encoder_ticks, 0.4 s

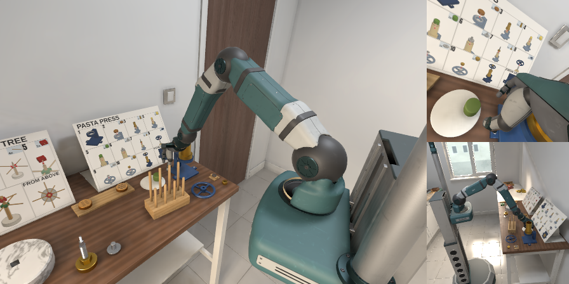R joints 20 56 96 -11 20, 658 -189 938, 12 17 -98, 82 -58 0, 35, tips 15 13 124, 15 81 125, 6 43 74. Torso joints 792. Base. Camera 78 519 1528, 39 -80 -45, -88 -47 8
2274,2685,3140,1927,2270,35,15,13,124,15,81,125,6,43,74,792,0,0,2048

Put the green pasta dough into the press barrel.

2269,2694,3134,1922,2271,35,15,12,124,15,82,125,6,43,74,791,0,0,2048
